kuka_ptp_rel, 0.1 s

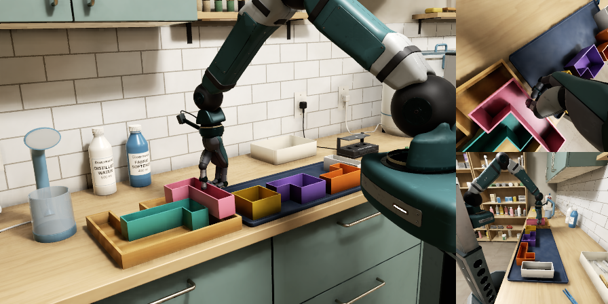R joints 45 40 98 46 100, 449 -346 81, 46 38 -80, -68 -44 -59, 0, tips 19 52 118, 23 62 102, 5 64 108. Torso joints 745. Base. Camera 500 698 441, -11 -96 -25, -99 12 -4

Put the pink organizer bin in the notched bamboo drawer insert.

PTP_REL {A1 0.05, A2 0.70, A3 0.04, A4 -0.73, A5 -0.05}
